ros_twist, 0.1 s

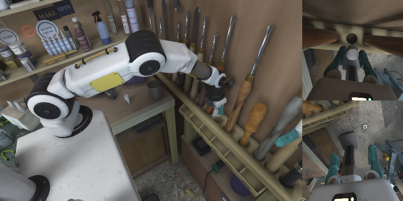R 456 -236 432, 0 0 -100, 0 -100 0, 72. L 605 97 165, 23 -3 -97, -15 -99 0, 27. Camera 189 -251 748, 23 68 -70, 88 -45 -15

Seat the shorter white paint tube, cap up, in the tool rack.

right_twist: {linear: {x: 0.000, y: 0.004, z: 0.001}, angular: {x: 0.00, y: 0.00, z: 0.00}}
right_gripper: {position: 0.072}
left_twist: {linear: {x: 0.033, y: -0.008, z: 0.000}, angular: {x: 0.00, y: 0.00, z: 0.00}}
left_gripper: {position: 0.018}
